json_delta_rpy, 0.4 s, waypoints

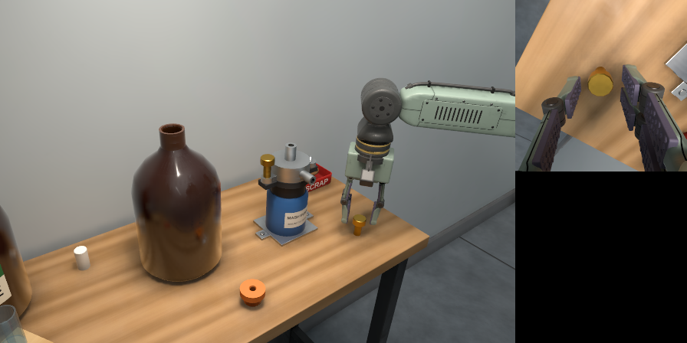R 676 36 54, 0 0 -100, 58 81 0, 44. Base. Camera 50 493 584, 81 -30 -51, -33 -94 3

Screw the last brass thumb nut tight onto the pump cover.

{"arm": {"position": {"x": 0.0, "y": 0.0, "z": -8.0}, "rotation": {"roll": -0.1, "pitch": -0.2, "yaw": 0.1}}, "base": {"forward": -0.3, "left": -0.3, "turn_left": 0.0}}
